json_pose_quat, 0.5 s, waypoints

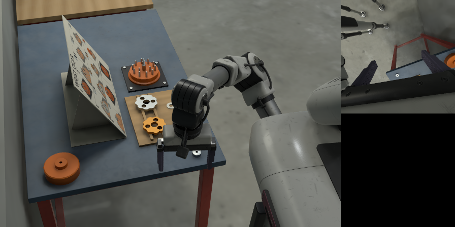R 246 347 300, -1 0 -100, 5 100 0, 110. Base. Camera -529 489 1208, 72 -10 -68, -12 -99 2
{"arm": {"position": [0.246, 0.347, 0.300], "rotation": [0.006, -0.024, -1.000, -0.001], "gripper": 0.110}, "base": [0.000, 0.000, 0.000]}

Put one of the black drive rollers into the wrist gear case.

{"arm": {"position": [0.482, 0.404, 0.229], "rotation": [0.043, -0.333, -0.941, -0.028]}}
